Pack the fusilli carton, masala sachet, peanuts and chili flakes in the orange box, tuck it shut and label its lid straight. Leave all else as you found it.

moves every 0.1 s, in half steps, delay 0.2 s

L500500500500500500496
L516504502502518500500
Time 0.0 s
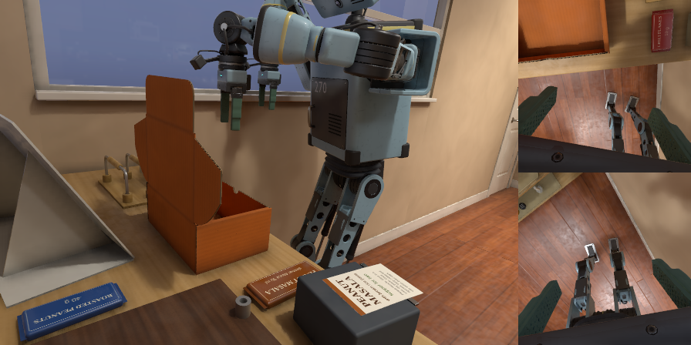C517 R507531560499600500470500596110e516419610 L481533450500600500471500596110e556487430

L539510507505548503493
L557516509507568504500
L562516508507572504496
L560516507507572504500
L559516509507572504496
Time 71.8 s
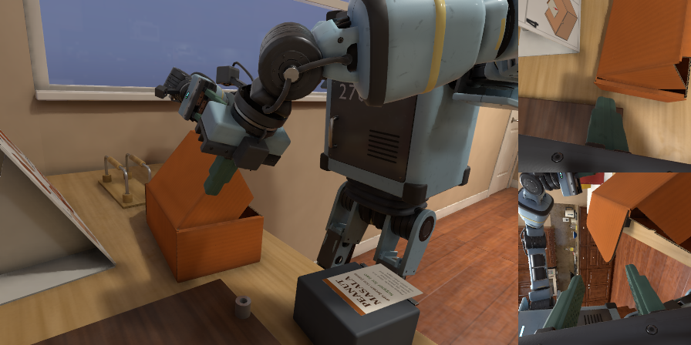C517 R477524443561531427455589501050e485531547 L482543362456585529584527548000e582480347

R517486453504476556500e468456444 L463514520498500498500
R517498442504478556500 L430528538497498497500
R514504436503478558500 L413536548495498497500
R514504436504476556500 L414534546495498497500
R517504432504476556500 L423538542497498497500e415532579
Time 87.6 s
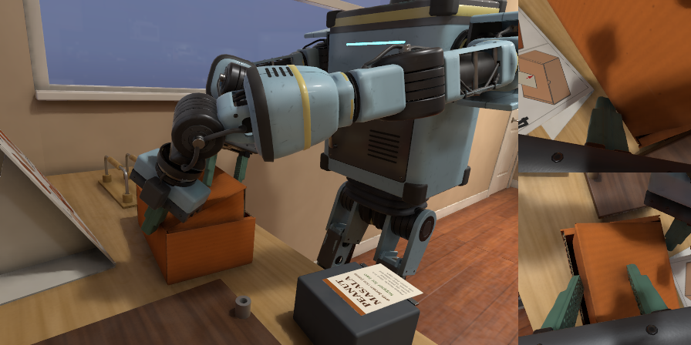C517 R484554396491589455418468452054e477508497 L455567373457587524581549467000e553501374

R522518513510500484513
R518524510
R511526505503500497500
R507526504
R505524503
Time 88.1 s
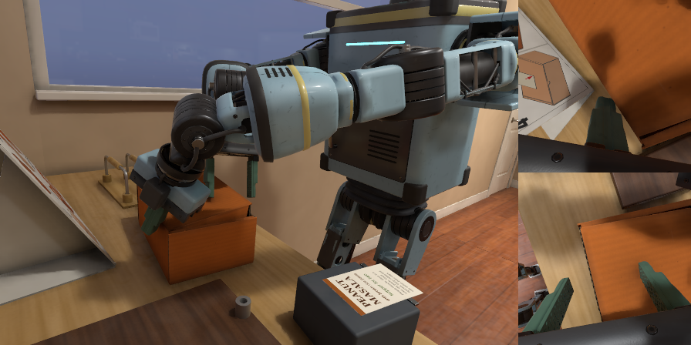C517 R489559398505593464414486451080e479510495 L455567374457587524581549467000e553501374

R504518501
R500510500 L500494498
R500508500 L506460491
R500500500500500498500 L517428481502496498500e527448453
R497466503 L537428471513474497500e551440427
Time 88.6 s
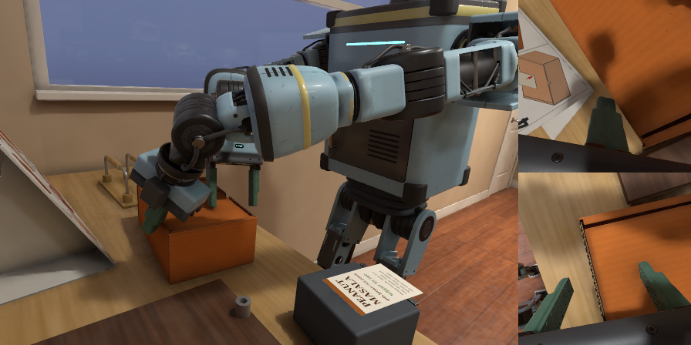C517 R490563399506593464414486450079e479513496 L456567374457587524581549467000e553501374

R490430508 L563454467526452494500e576452415
R467426529 L578466464535440491500e593460414
R440452556 L584472463537438492500e595464425
R425472571 L582478465537438490500
R420470574e478478573 L577472466535440491500
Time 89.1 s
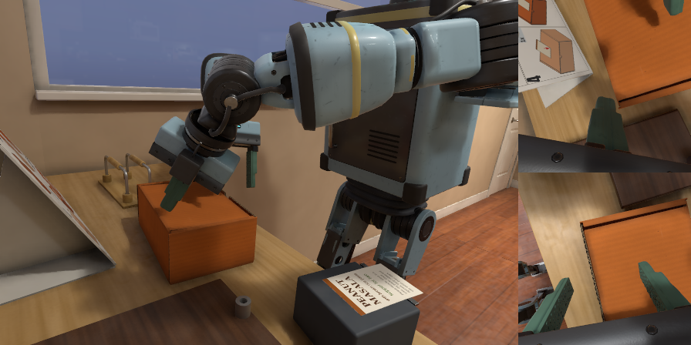C517 R487552402506593464414486450079e476507499 L467552366453585524587549501000e569488355

R424474573e482478572 L552482477524460495500
R427474570
R451484546
hold
R498502502
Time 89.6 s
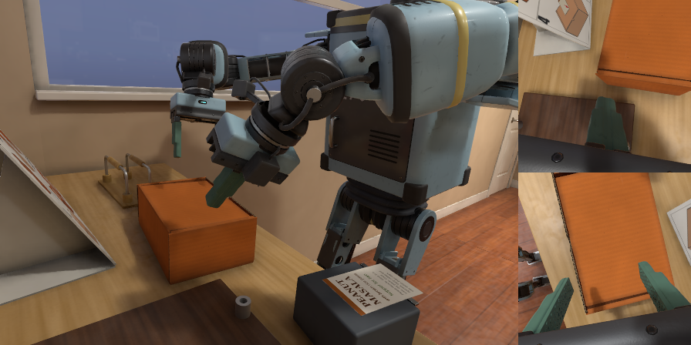C517 R467545421506593464414487450079e471503518 L483547359446581524579539547000e587482344

hold
hold
R500500500
R500502500
hold
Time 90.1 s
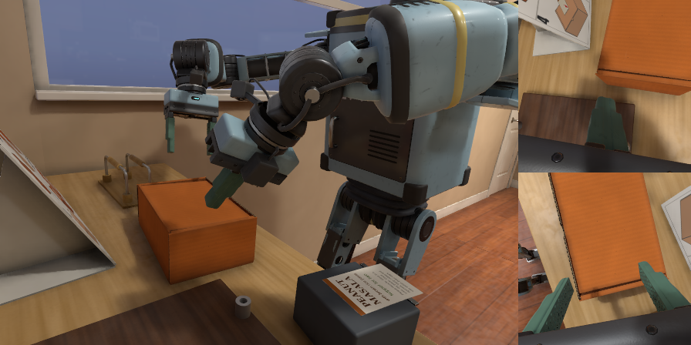C517 R464544423506593464414487450079e471502520 L483547359447581524580539546000e587482344

hold
hold
hold
L537504510493498505510
L576506519487496511518
L591506522486496515500e585460478
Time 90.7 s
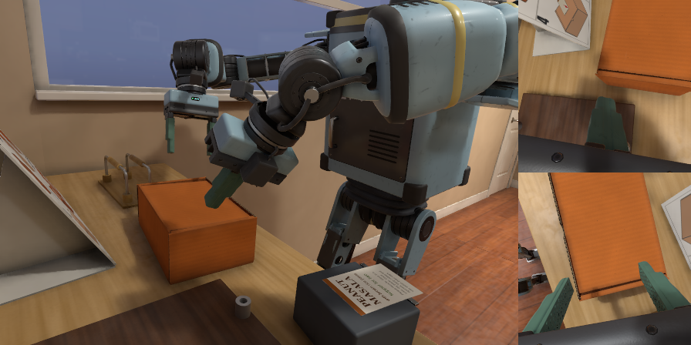C517 R464544424506593464414487450079e471502519 L483547359446581523579539546000e587482344

L587506524486496515509e575468484
L581508524487496513500e580504483
L577514521487496513500e586538482
L575514515486496515503e589548489
L579522514486498517500
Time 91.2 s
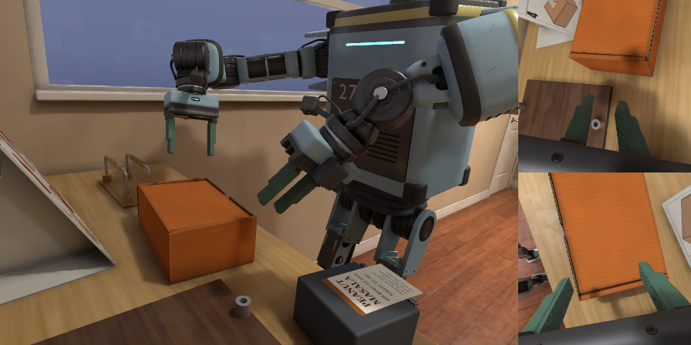C517 R464544424506593464414487450079e471502519 L506549365435576511572555543027e608476339

L581530512486496517500
L580540508484496517500
L577544503484496517500
R500500500 L574546500484496517500
L574546498484496517500
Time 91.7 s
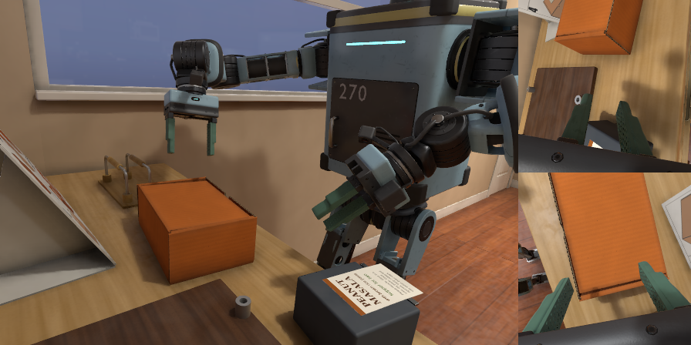C517 R464544424506593464414487450079e471502519 L526556368425567500562569537030e632490338

L572542491484496517500
L568532480484496517500
L561518464483496519500
L555502449483496519500
L548484431484496517500
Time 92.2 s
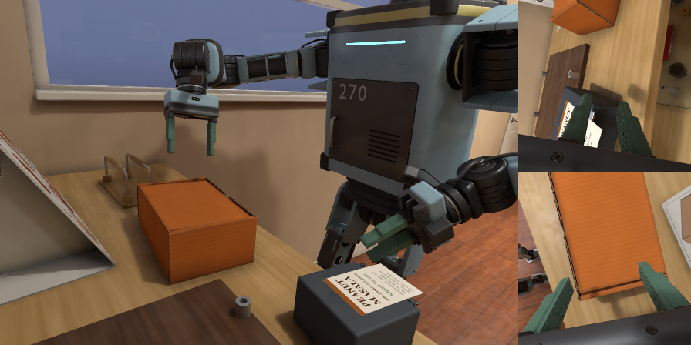C517 R464544424506593464414487450079e471502520 L548568366416552487548584527030e651497344

L538476429487498513500
L520484455492498508500
hold
hold
hold
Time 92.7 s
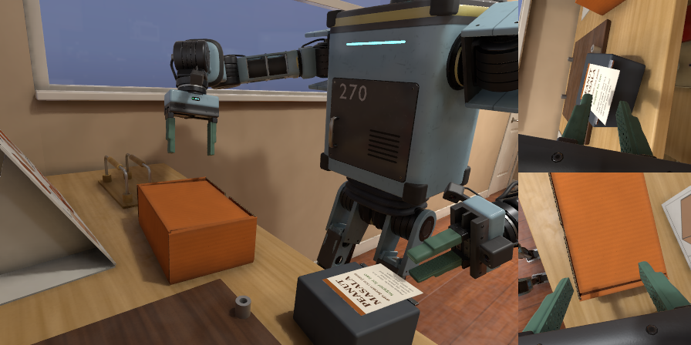C517 R465544424506593464414487450079e471502520 L558565352411540480537591519030e663491349

L500500500
hold
L502498498
L502496498
hold
L500498500
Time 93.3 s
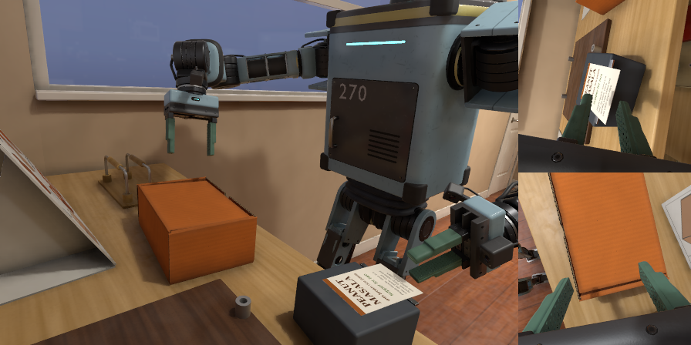C517 R464544424506593464414487450079e471502520 L558565352411540480537591519030e663491349

hold
hold
L486510497500502500500
L473520494500504500500
L467522493
L469518493500500500470
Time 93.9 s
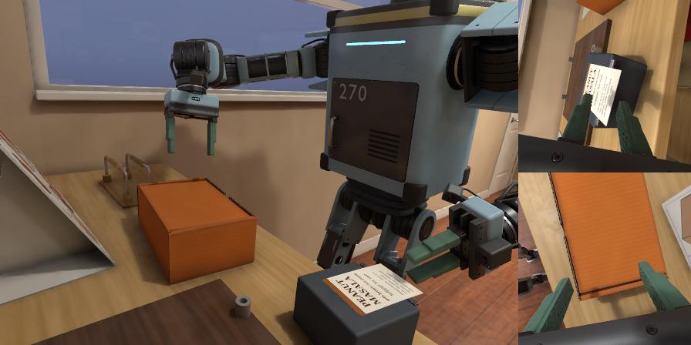C517 R465544424506593464414487450079e471502519 L556566351411540481537591518030e663492349

L480512496
L494506499
hold
L502504498
L504500501
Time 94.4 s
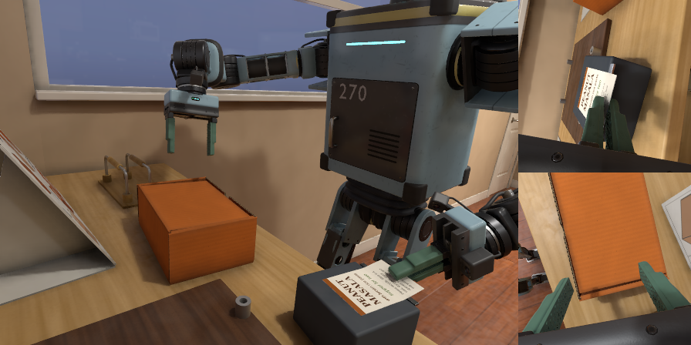C517 R465544424506593464414486450079e471502519 L550567350410538481535592516001e657496346

L506480501
L507458504
L513444507
L515438507
L513442507
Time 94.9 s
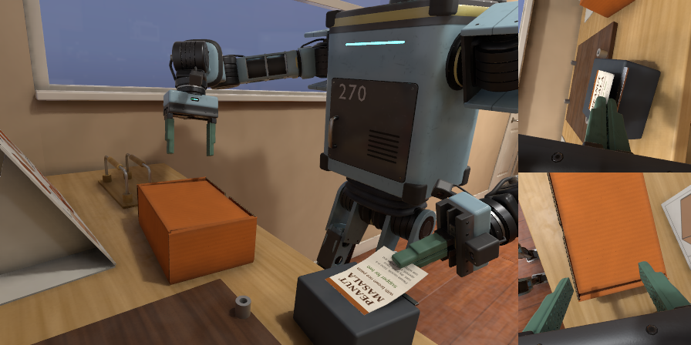C517 R464544423506593464414487450079e471502519 L551561350410540481537591518000e660493347

L507462506
L503486503
L500498500500502500500
hold
hold
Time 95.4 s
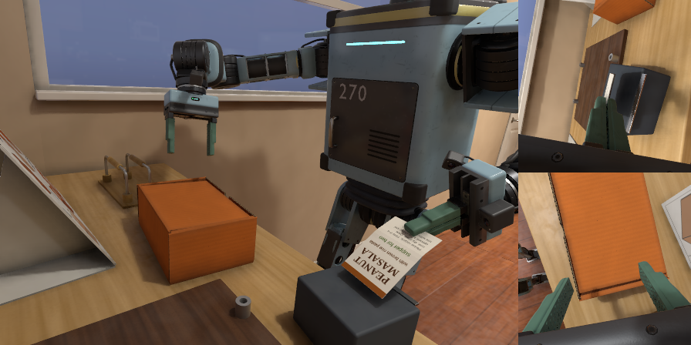C517 R464544424506593464414487450079e471502520 L554551352410540481537591518000e668487351

hold
hold
L460484514499498504500
L420468529497496505500
L403468542497496505500
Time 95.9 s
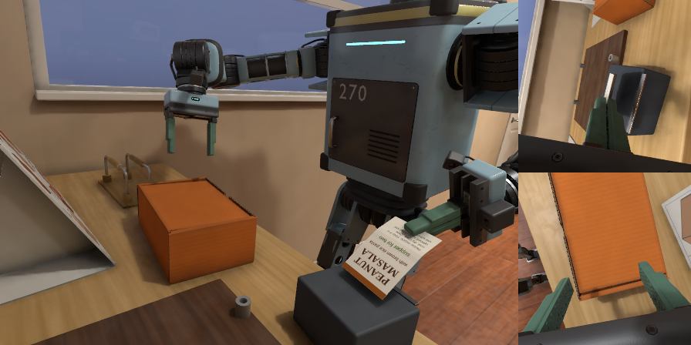C517 R464544424506593464414487450079e471502520 L554551352410540482537591518000e668487352

L403474548496496507500e397540457
L410484556496498507500
L415490561495498505500
L415500567497498503500
L415504569497498503500
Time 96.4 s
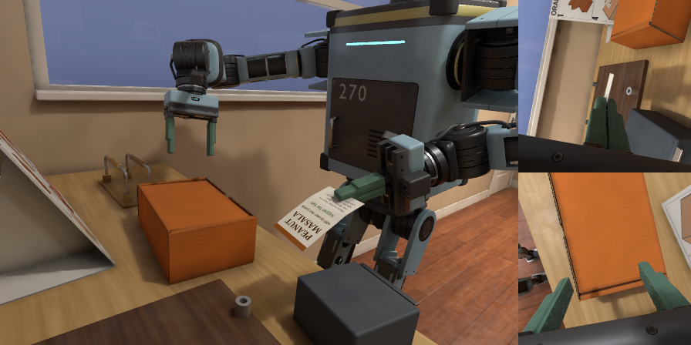C517 R464544424506593464414487450079e471502519 L528544364408533478530594516000e644497341

L414506571497498505500e365544507
L417504570497496505500
L417504570497496505500
R497498497498500502474 L414504571
R485504482489498514500 L414506571497498503500e389530549
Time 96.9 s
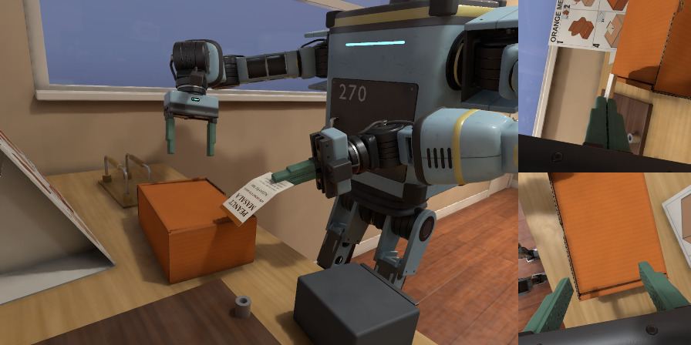C517 R464544424506593464414487450079e471502519 L507545381408529475526596514000e609509341

R472508469480498526460 L414504571497498505500e394524554
R467508462477498532463 L422510567497498505500e409526560
R466508462474498533460 L432518559499498506500e428528558
R466506460474496533465 L456536541496500507500e457532548
R469506464475496531500 L480558524497500505500e482538535
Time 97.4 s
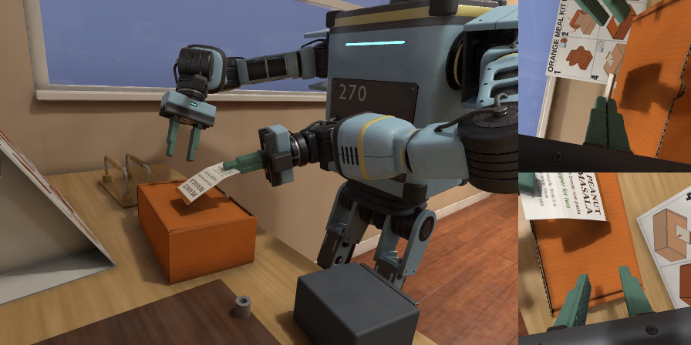C517 R459545417490587451420464453028e471504520 L482547402407524471521597512000e580518355

R480502477483498519500 L496562509497500503500e499536522
L503554503e505528515
L505532503
L502510500
hold
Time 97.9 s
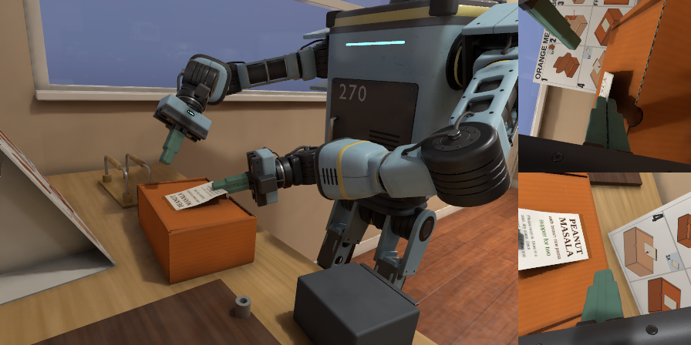C517 R453546411477576439429444458000e472508521 L478560407406519471517598510000e575527364

hold
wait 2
L500502500
hold
L500502500
hold
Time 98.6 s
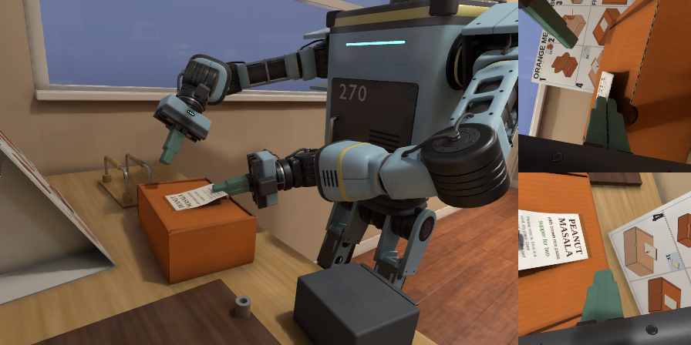C517 R453546411477576439429444458000e472508521 L478561407406519471517598510000e575528364

hold
R510518472
R519536443
R526546428
R523542433
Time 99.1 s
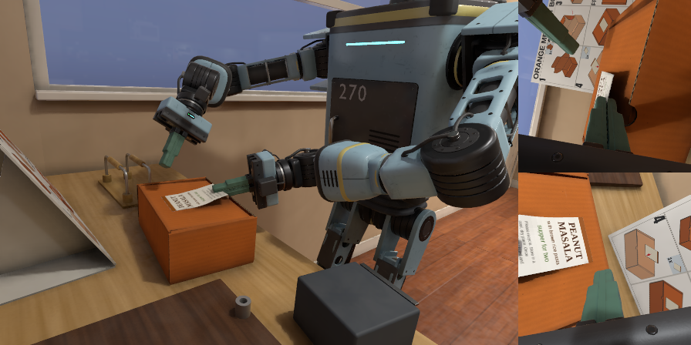C517 R455549407477576439429444458000e472509519 L478561407406519471517598510000e575528364

R519538453
R512534476
R504530491
R501528496
R500522500
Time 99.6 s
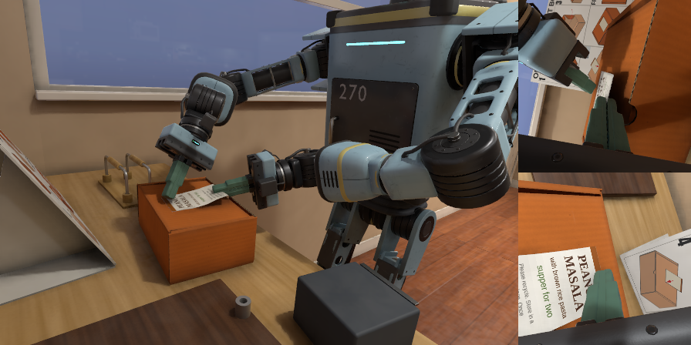C517 R459559394477576439429444458000e477515505 L478561407406519471517598510000e575528364

L502504502502500500510
hold
hold
hold
L503502503
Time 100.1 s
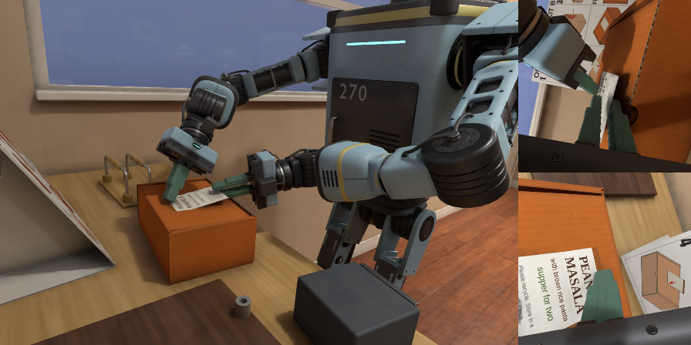C517 R459560394476575438429443458000e477516505 L478561407406519470517598510009e575528364

L523496507
R500516500 L547490510500500500507
R503500503 L560484497
R511486507 L558474478500500500518e539484462
R526486514 L559472454e552470450
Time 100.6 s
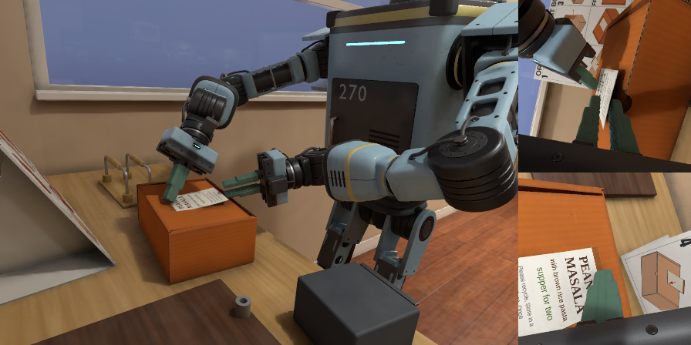C517 R459560394476575438429443458000e477516505 L485559409406519471517598510016e577529363

R534494520 L563468438500500500513e570462442
R527516516 L563468430e581460442
R512530509 L563470428500500502513e586458447
R503526503 L561470428e592456455
R503516503 L559470429500500500513e595454462
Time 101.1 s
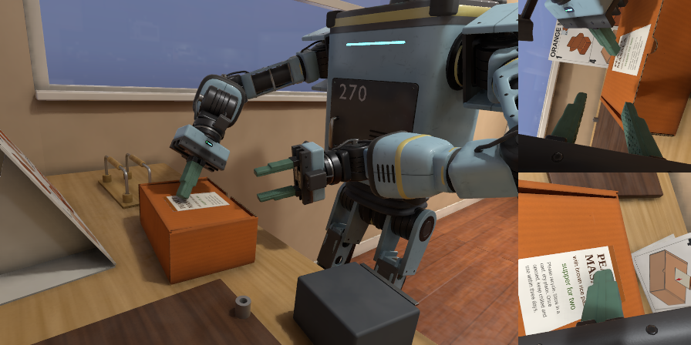C517 R465560397477576439429444458000e477516508 L502551394406520471517598510050e593521350

R507500504 L559472429e599452469
R514484509 L556474435e597454477
R524484513 L536480459
R529496517 L513492487
R523520515e500506510
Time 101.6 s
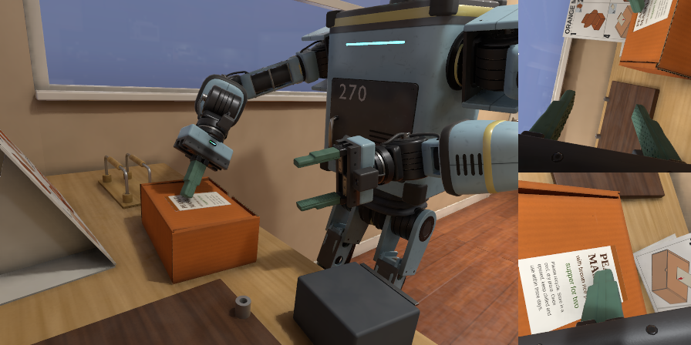C517 R467558399477576439429444458000e476517510 L517544375406519471517598510069e619509340

R510532508
R504524501
R504514501
R507498504
R515484507502500498500
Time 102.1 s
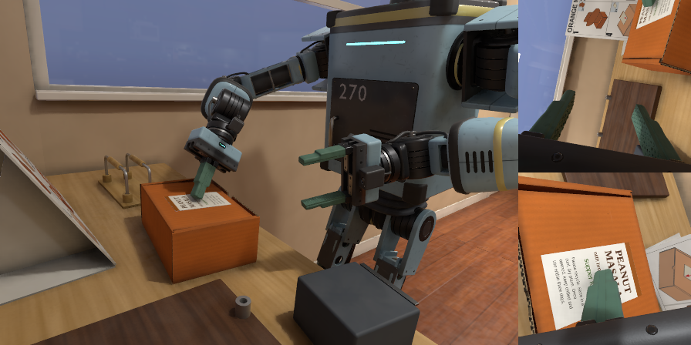C517 R471560401476575438429443458000e476518512 L518543375406519471517598510069e622507340

R528484514
R533494520
R527518516
R513532507
R504524501
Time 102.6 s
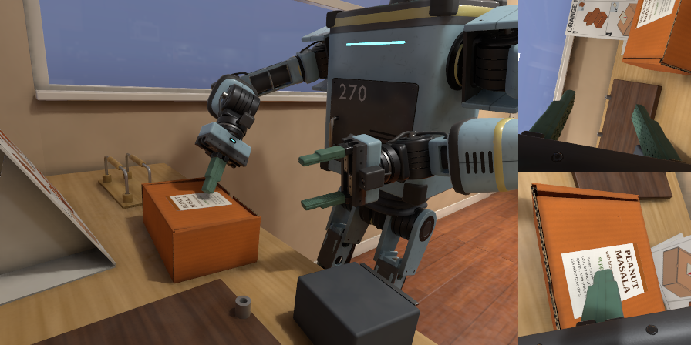C517 R477559405476576439429444458000e476518514 L518543375406519471517598510069e622508340

R502512500
R499484504
R497456512502500498522
R490438537
R488442565500500500540
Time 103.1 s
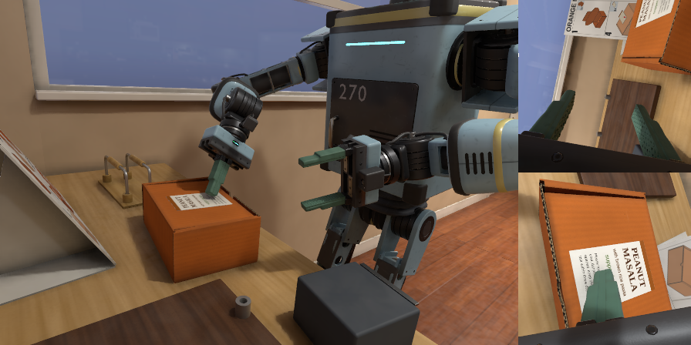C517 R478560406477576439429444458000e476519515 L518544375406520471517598510069e622508340

R483450584500500500527
R480452592500500500536e489460594
R479454594
R482458588
R490474555
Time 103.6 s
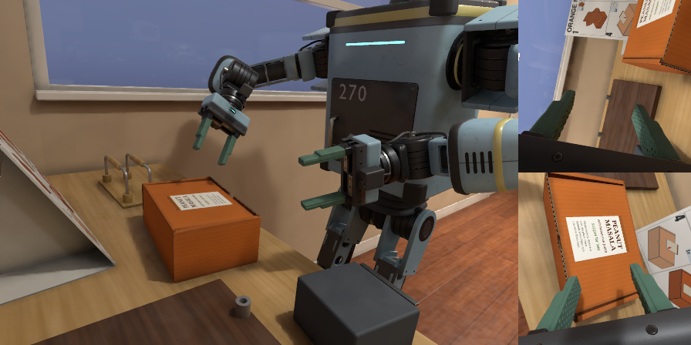C517 R474544426476575439429444458067e472510532 L518543375406519471517598510069e622508340

hold
hold
hold
R500500500
hold
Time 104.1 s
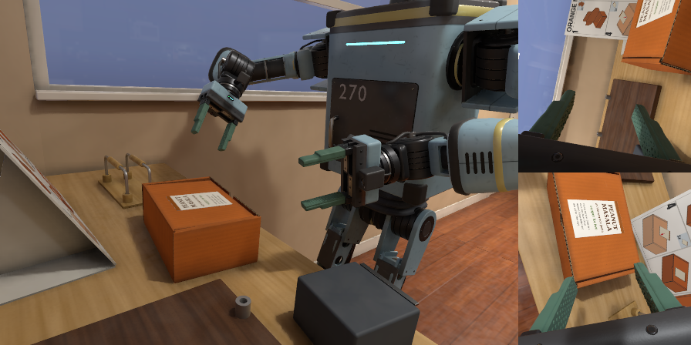C517 R472539435476576439429444458069e473505545 L518543375406519471517598510069e622508340

R500500502
R500500502 L498500500
hold
hold
R500500500
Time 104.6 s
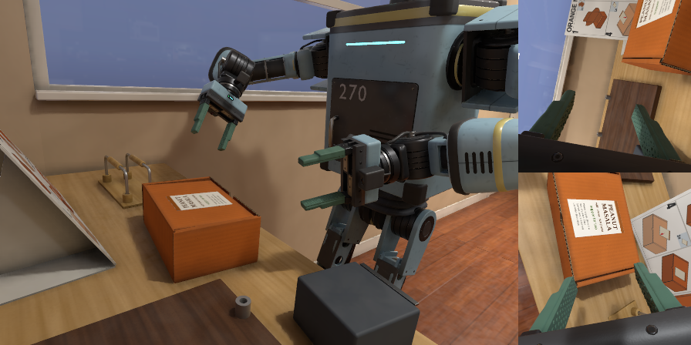C517 R472539435476576439429444458069e473505545 L518543375406519471517598510069e622508340

hold
hold
hold
hold
hold
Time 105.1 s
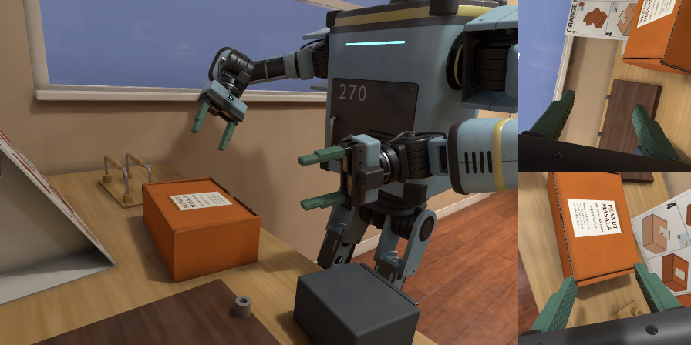C517 R472539435476576439429444458069e473505545 L518543375406519471517598510069e622508340

hold
hold
hold
hold
hold
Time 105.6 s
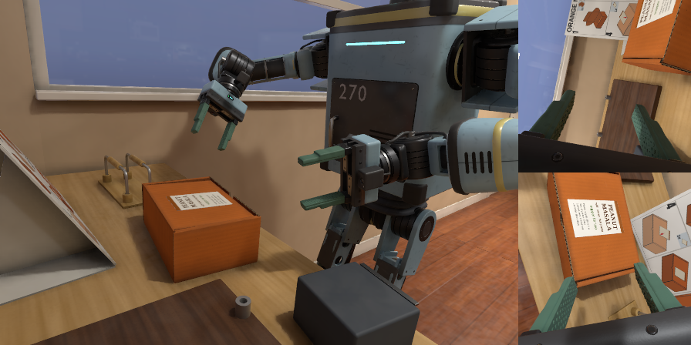C517 R472539435476576439429444458069e473505545 L518543375406519471517598510069e622508340

done
